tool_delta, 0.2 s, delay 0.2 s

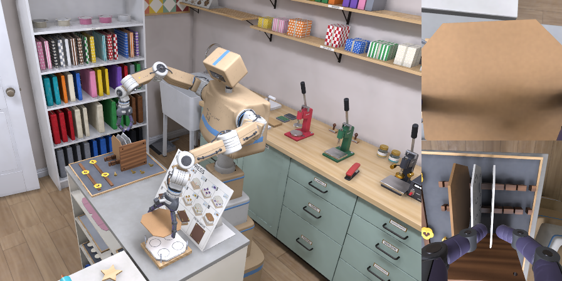R -443 971 1883, 0 100 0, 80 0 60, 10, tips 0 -13 146, 0 13 147. L -155 1054 1186, -31 94 -15, -68 -11 73, 126, tips 0 83 141, 0 -83 141. Base. Camera 2031, 3 48 88, 100 -5 0

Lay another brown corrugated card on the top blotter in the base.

R500500500 L500454521507500514500t500495503i500508503 B500500500
